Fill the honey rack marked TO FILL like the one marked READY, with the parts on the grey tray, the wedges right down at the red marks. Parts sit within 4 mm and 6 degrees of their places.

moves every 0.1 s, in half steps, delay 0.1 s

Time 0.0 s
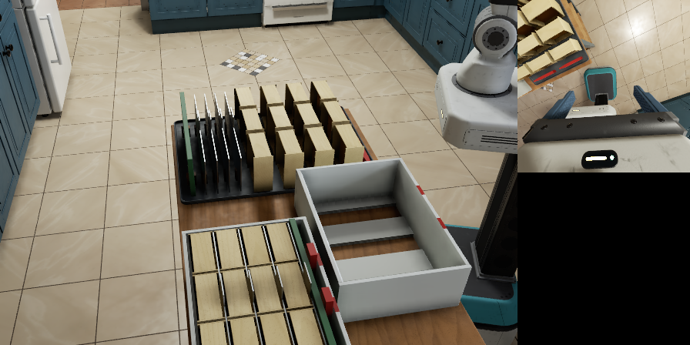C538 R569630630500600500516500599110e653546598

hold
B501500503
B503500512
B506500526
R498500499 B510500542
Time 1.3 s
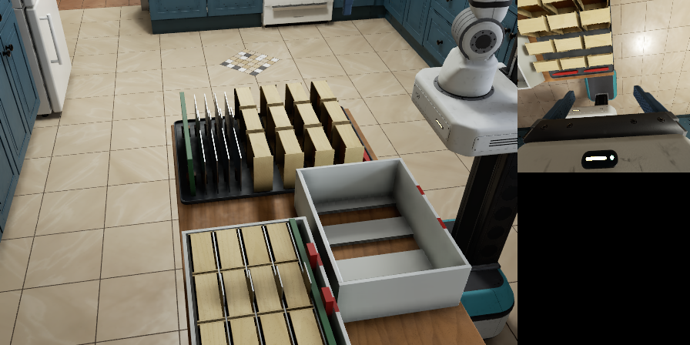C538 R548630593501600500481500598110e639546593

B521507599
B516505590
B516509575
B515512553
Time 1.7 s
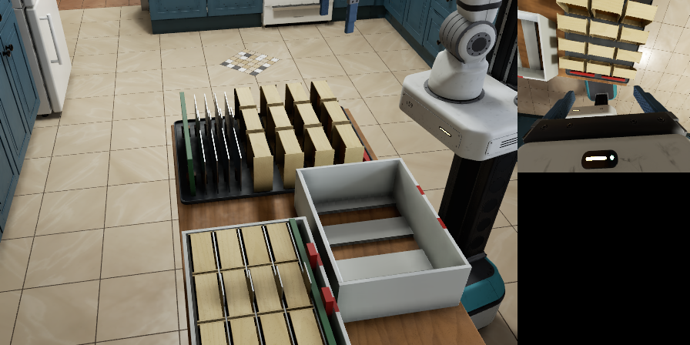C538 R544629565500600500456501590110e631546588

R496504491 B510509538
B506509529
B504511516
R500500493
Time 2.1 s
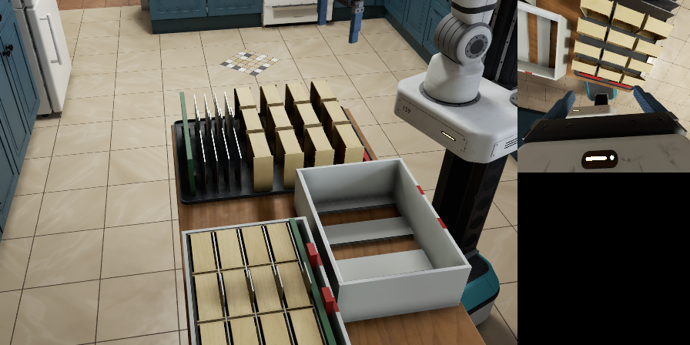C538 R542630552501600500447500585110e627546583

R499500502
hold
hold
hold
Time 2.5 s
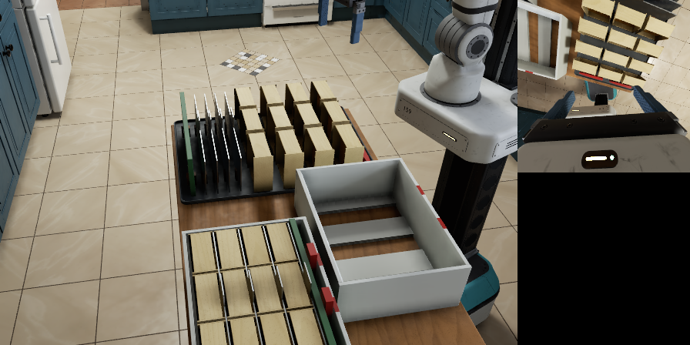C538 R543630552501600500447500585110e627546583

hold
hold
hold
hold
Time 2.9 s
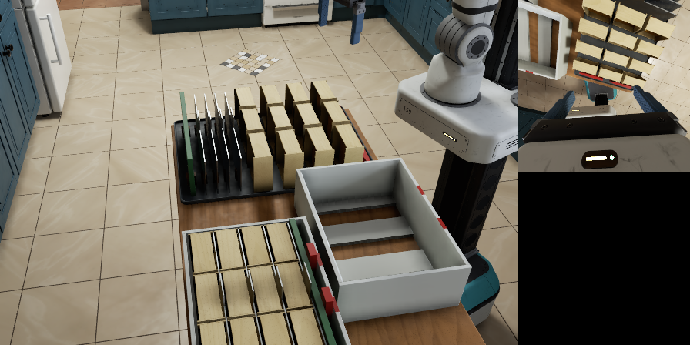C538 R543630552501600500447500585110e627546583

hold
R500502500 B500500500
R500514500e500514500
R503530502e500532500
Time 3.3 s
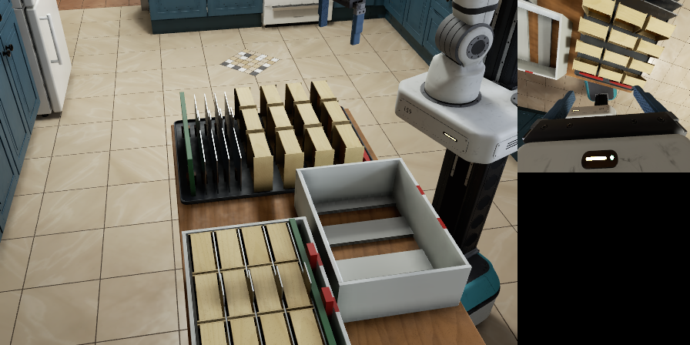C538 R543630552501600500447500585110e627546583

R498544499e500542500
R497552498e498542499
R502548501e498542499
R502542501e500542500
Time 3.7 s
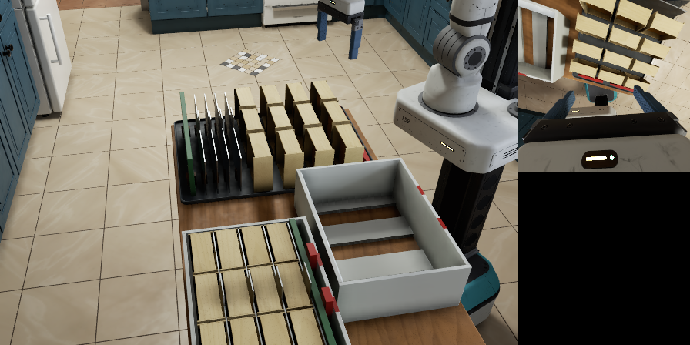C538 R543640552501600500447500585110e627553583

R500538500e502542501
R500528500e503542502
R500512500
hold
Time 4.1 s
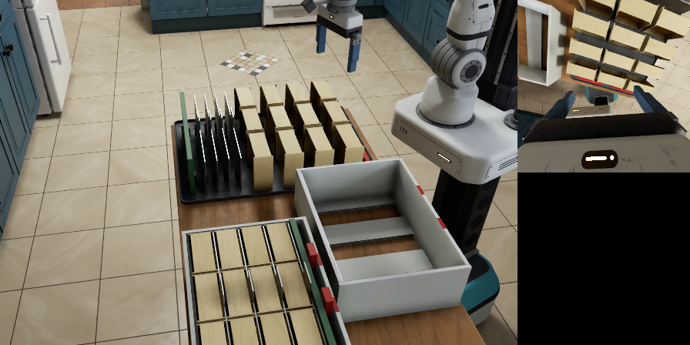C538 R543648552501600500447500585110e627563583

hold
hold
hold
R493506496500494500460
R483512490500488500460
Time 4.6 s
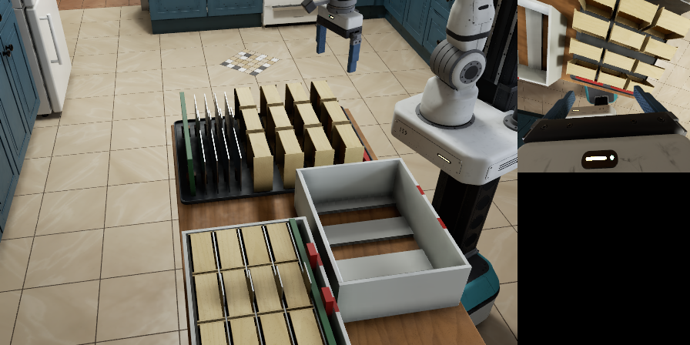C538 R543647552501600500447500585110e627563583

R469522482500478500460
R459530476500470500460
R452536472500466500461
R452536472500464500500
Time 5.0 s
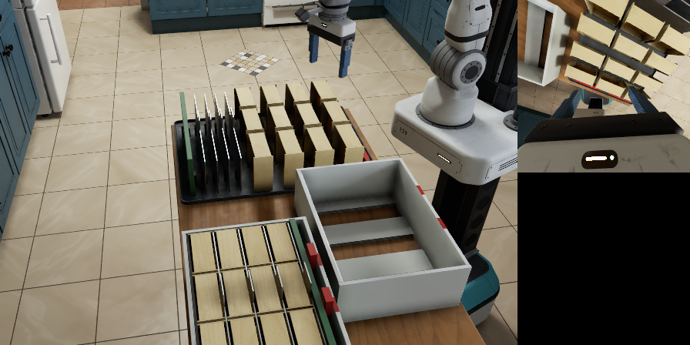C538 R537652548501600500434500575086e619564580

R453536470499464502500
R453536470499466502500
R452536472500466500500
R452536472500466500500
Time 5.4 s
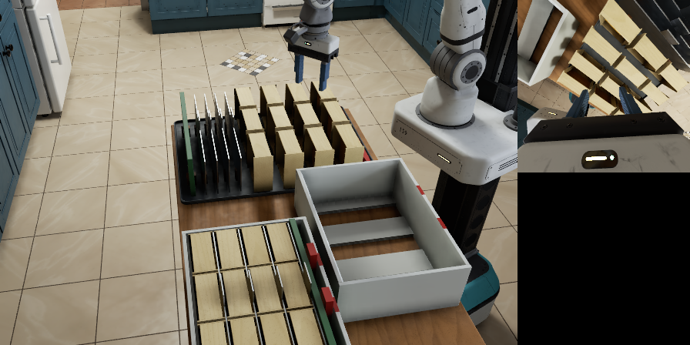C538 R527660542501600500417500555056e607566575

R453536473499466502500
R453536473499464502500
R453536473500464500500
R452536472500466500500
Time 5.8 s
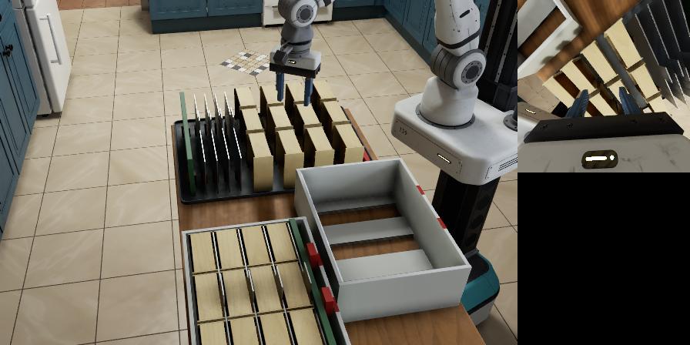C538 R516668535501600500405501531056e594571569

R452536472499466502500
R454536471499466502500
R454536471501466503500
R453534473502466501500
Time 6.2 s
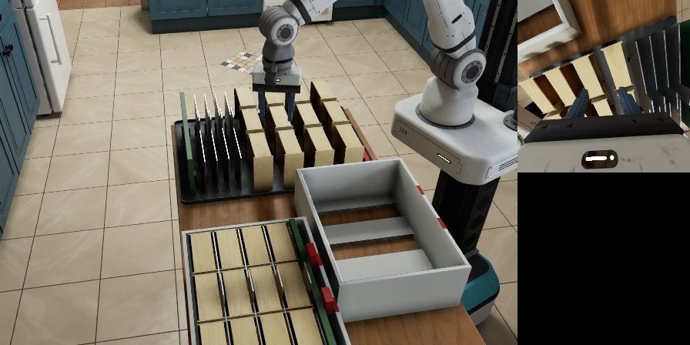C538 R506676529501600500400501506056e583577564

R462528478500472500500
R472520484499480502500
R484510491499488502500
R493504496
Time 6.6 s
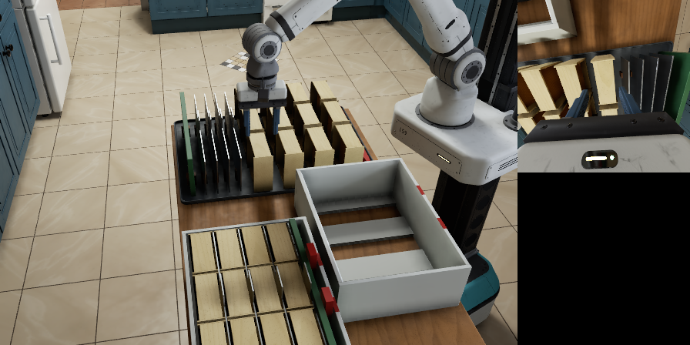C538 R498682524500600500401500485056e575583560

hold
R500500500500500500500
hold
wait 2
R502518501
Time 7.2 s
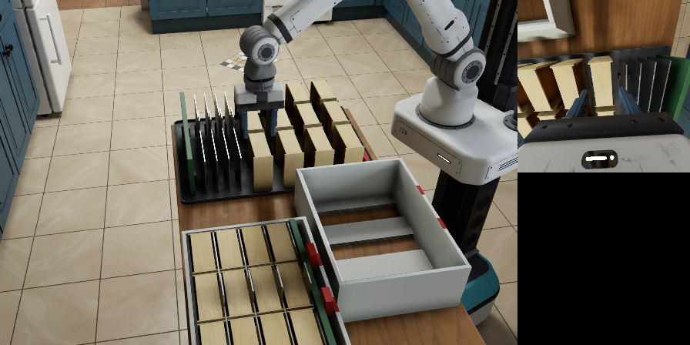C538 R497683523500600500402500482056e574584559

R502536501
R503544499
R503540499500500500477
R503528499
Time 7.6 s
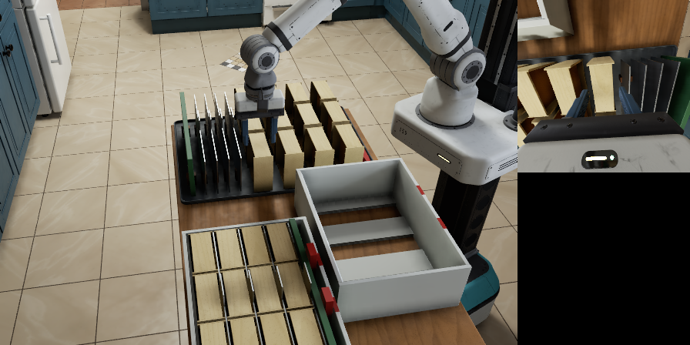C538 R497689523500600500402500482056e572586558

R500514500
hold
hold
hold
